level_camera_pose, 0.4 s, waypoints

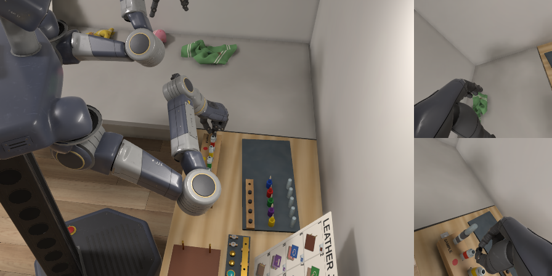R 21 903 910, 0 100 0, 92 0 39, 0, tips 15 36 124, 16 57 124, 7 45 63, -10 42 56, -22 42 51. L -125 660 1225, 0 100 0, -91 0 -40, 96, tips 15 12 123, 21 -106 124, 4 -106 125, -13 -107 122, -28 -104 102. Base. Camera 1041, 0 72 69, 100 0 0
R505726477500600500592500539000t500500500i500500500m500500500r500500500l500500500 L469665556500600500409500460096t500500500i500500500m500500500r500500500l500500500 B500500500

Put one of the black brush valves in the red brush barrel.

R506727477500600500592500539000t501510497i502490496l501499501
